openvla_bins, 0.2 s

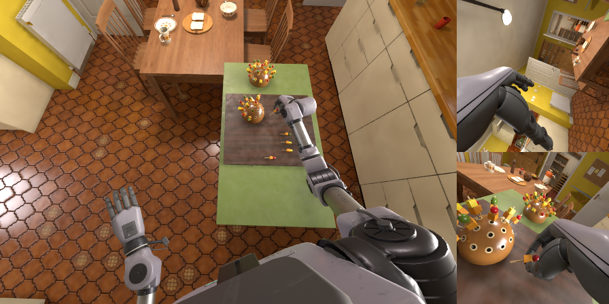R 270 -236 858, -17 28 94, -6 -96 28, 1, tips 12 34 123, 21 56 125, 5 45 63, -12 43 56, -28 41 51. L -355 186 549, -63 -27 73, -1 94 34, 96, tips 15 12 123, 26 -105 124, 5 -106 125, -16 -106 122, -40 -102 103. Base. Camera 840, 0 -31 -95

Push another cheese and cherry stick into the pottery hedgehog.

116 99 138 132 134 106 0 129 128 128 128 128 128 128 128 128 128 128 128 128 128 128 128 128 128 128 128 128 255 128 128 128 128 128 128 128 128 128 128 128 128 128 128 128 128 128 128
